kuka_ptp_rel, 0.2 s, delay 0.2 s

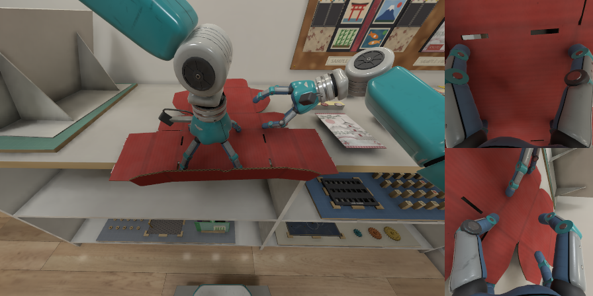R joints 28 10 -1 80 64 -78 0, 543 -120 864, 27 81 -52, 92 -5 39, 86, tips 0 -50 124, 49 0 123, 0 50 123, -51 0 123. L joints 94 17 -112 91 77 -52 -36, 434 23 809, 22 0 -97, 71 68 16, 126, tips 0 90 112, 90 0 112, 0 -91 111, -91 0 111. Torso joints 465. Base. Head 0 42. Camera 160 0 1064, 74 0 -67, 0 -100 0

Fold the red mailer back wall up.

R: PTP_REL {A1 0.35, A2 -1.37, A3 -1.35, A4 0.11, A5 -1.18, A6 1.17, A7 0.10}
R: GRIP(86.9)
L: PTP_REL {A1 -0.01, A2 -0.03, A3 0.01, A4 -0.05, A5 0.03, A6 -0.01, A7 -0.03}
